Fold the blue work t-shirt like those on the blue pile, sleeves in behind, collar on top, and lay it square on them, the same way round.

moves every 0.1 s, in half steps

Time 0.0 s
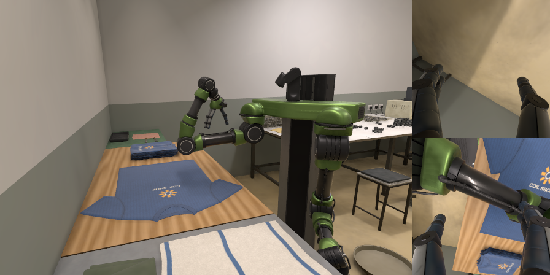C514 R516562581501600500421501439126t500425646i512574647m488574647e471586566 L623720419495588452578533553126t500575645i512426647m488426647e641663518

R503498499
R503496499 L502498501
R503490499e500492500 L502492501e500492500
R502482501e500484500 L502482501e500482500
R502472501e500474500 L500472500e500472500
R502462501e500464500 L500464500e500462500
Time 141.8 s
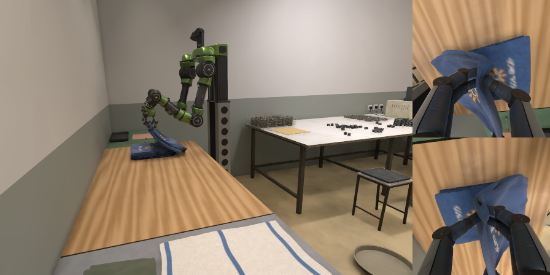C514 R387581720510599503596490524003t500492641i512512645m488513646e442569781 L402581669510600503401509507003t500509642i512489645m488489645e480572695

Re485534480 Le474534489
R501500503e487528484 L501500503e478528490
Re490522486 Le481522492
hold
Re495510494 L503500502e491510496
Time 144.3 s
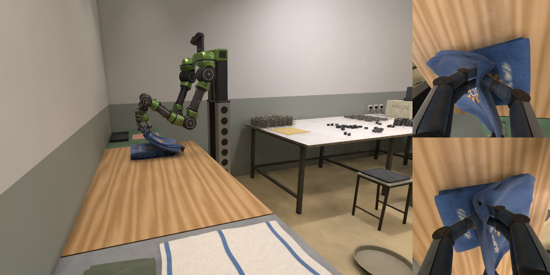C514 R377590716522597507594477524003t500492641i512512645m488513646e432572774 L392590666521598507402521507003t500509642i512489645m488489645e466575690

R464534490503500488500 L465534491505500486500
R465534491503498485500 L465534491503500485500t500479488
R465536491503500485500 L466534489503500485500
R465536491503500485500 L466534489503500485500
R465536491505500486500 L466536489505500486500
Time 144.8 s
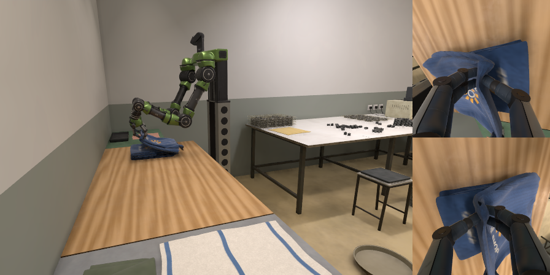C514 R370598714532594510591467524003t500493641i512512645m488513646e426568771 L384598664532594509405531507003t500508641i512489645m488489645e458571687

R467536492505500486500 L465536491505500486500
R465534491505500486500 L465536491505500486500
R467536492503500485500 L465536491505500486500
R465536491503500485500 L467536492503500485500
R467536492503500485500 L467536492503500485500i500520490
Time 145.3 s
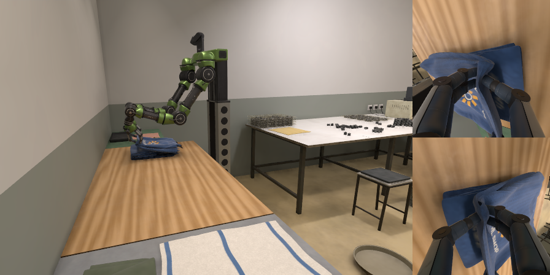C514 R363606712542590513587456522003t500493641i512512645m488514646e418562766 L377606662542590513409541509003t500508641i512488645m488489646e449565684

R470532491503500488500 L470532491503500488500
R473528494502500489500 L474528492502500489500
R479522495503500492500 L480522494503500492500
R485518497502500494500 L483518496502500494500
R491512499501500496500i500480490 L489512498501500496500
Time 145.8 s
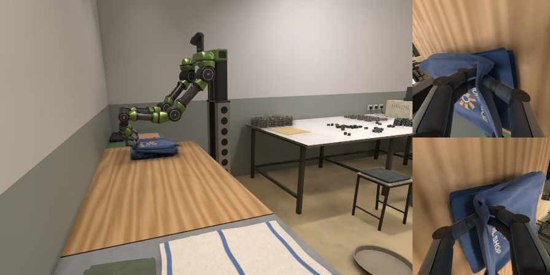C514 R357612710549586515583448521002t500493641i512512645m488514646e410554762 L372612660549586515413548510002t500508641i512488645m488488646e441557681

R493508500499500497500 L494506498
L497502501
L499500502500500500500
hold
hold
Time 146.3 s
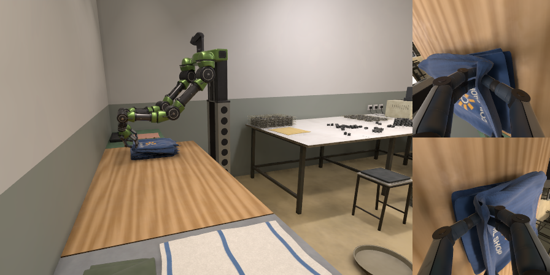C514 R356613710550585515582447521002t500493641i512512645m488514646e408552761 L371613660551585515414549510002t500508641i512488645m488488646e439555681

hold
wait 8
R497500501501500498500 L500500500501498498500
R493504500502500494500 L496502499502498494500
R488506499503500492500 L489506498503498492500
R488508499502500489500 L488510497502500489500
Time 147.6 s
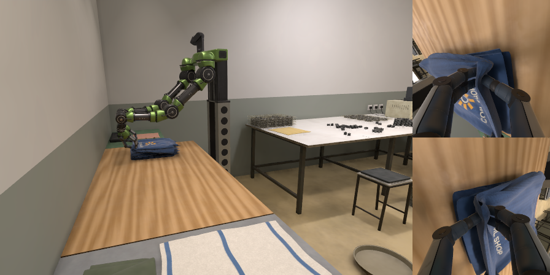C514 R355614710553584516581445520002t500493641i512512645m488514646e406549760 L370614660552584516415551510002t500508641i512488645m488488646e437553680

R488508499501500491500 L489508498501500491500
R493506500502500494500 L494506498502500494500
R496502502501500496500 L499500502501500496500
hold
hold
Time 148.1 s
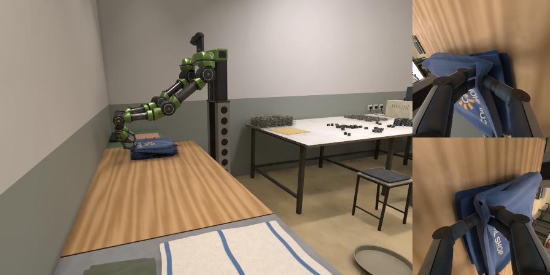C514 R353615709557581517578441520002t500493640i512512645m488514646e401541757 L368615659557581517418556511002t500508641i512488645m488488646e432547678

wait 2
R503498502
Rt500516492i500482492m500480491 L502500501t500482491i500518492m500519491
R505498503501500503500t500504499i500493497m500491496 L502500501501502503500t500495498i500507497m500507496
Rt500488504i500507501m500505500 Lt500511503i500494500m500493500
R505496503t500478504i500516501m500514500 Lt500521504i500484501m500484501
Rt500483504i500512501m500510500 L502496501500500500500t500516504i500489501m500488501
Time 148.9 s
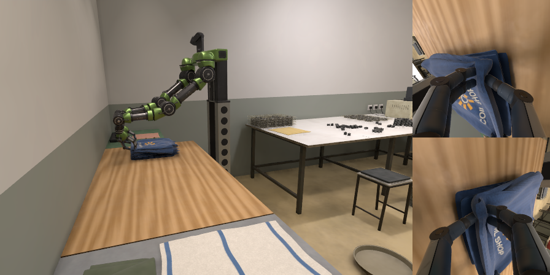C514 R353615709556581517579442520019t500482644i512518646m488519646e402542757 L368615659556581517417555512019t500518644i512482646m488482646e432547678

R502496504t500482501i500515500m500515500 Lt500517502i500485501m500485501
R501496503t500494500i500505500m500506500 L499496502t500508500i500494500m500494500
R499494502499500502500t500490500i500508500m500508500 L499496502499500502500t500513500i500492500m500492500
R496492499498500506500i500506500m500506500 L497494501498500506500t500510500i500495500
R491490499497500508500i500506500 L491490499496500509500t500509500i500494500m500494500
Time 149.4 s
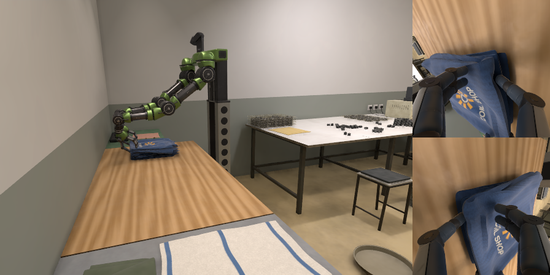C514 R353615709555582517579442520051t500465645i512533646m488533646e402542758 L367615659555582517417554511052t500537645i512468647m488468647e432547678

R487486498497500512500t500496500i500505500m500505500 L488486497497500512500t500504500i500494500m500494500
R481482496495500518500 L482482495496500517500t500501500
R478478497494500523500 L477478494494500523500t500499500
R476476496492500526500 L476474493492500526500
R476468493491500528500i500501500 L476468493491500528500
